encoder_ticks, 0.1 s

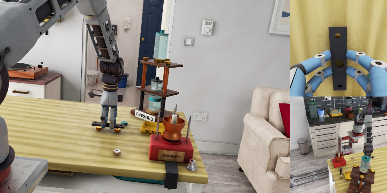R joints 19 51 92 0 36 -18, 812 -196 34, 1 -1 -100, 100 0 1, 24, tips 19 -20 146, 18 21 146, -18 21 146, -18 -19 146. Torso joints 507. Base. Camera -230 -342 454, 96 0 -26, 3 -100 10
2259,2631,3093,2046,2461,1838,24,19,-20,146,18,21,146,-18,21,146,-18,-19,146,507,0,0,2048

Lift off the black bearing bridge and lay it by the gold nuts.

2259,2632,3095,2046,2458,1838,10,19,-4,140,18,-3,137,-18,-2,137,-18,4,136,507,0,0,2048
